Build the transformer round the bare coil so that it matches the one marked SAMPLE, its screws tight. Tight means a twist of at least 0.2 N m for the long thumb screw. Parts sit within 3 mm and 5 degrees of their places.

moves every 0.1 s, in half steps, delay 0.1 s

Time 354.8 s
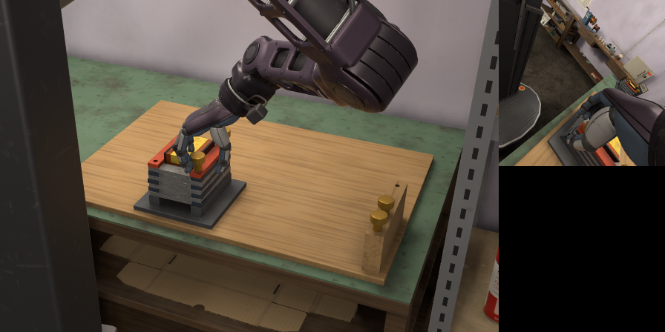C531 R486641489499600500401499511037t513515605i517564605m504565606r490570603l477566591e537575434

R511500557r499492499
R511500551
R508500533i499494500m499494499r500499500
Ri499491499m500499499r500501500
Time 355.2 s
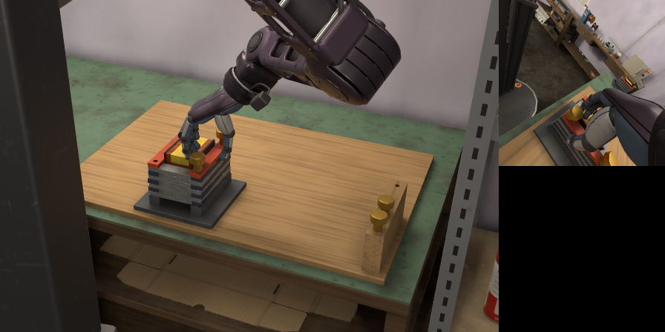C531 R488641498499600500401499512038t513515605i517568606m503564605r489563602l477566591e534576440

Ri500493499
Rm500501500
R494500500i501495499
R480500499
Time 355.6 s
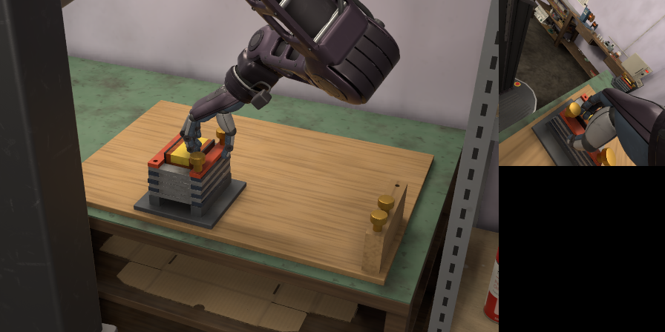C531 R488641498500600500401500512036t513515605i517563605m503564605r489564602l477566591e534577440

R464500492
R468498472
R479498453i500502501
R490500437i500503501
